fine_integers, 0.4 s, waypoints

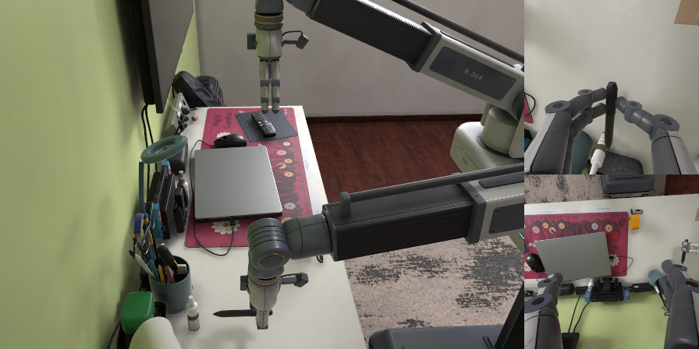R 647 -176 392, 0 0 -100, 0 100 0, 126, tips 0 -75 146, 12 74 147, -12 74 147. L 681 172 70, 5 -25 -97, -2 97 -25, 10, tips 0 13 144, 12 -13 146, -12 -14 146. Camera 705 791 820, -4 -83 -56, -100 4 0
64730,-17588,39242,-1,-31409,-1,12610,0,-7488,14559,1152,7362,14675,-1151,7362,14675,68054,17162,7006,-470,30749,-3870,955,0,1311,14406,1152,-1341,14564,-1151,-1366,14581

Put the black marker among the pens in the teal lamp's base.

64754,-17574,39222,0,-31419,0,12610,0,-7487,14559,1152,7360,14675,-1151,7360,14675,69175,15450,10335,-5925,28771,-7651,0,0,639,14116,1151,-749,14364,-1151,-770,14373
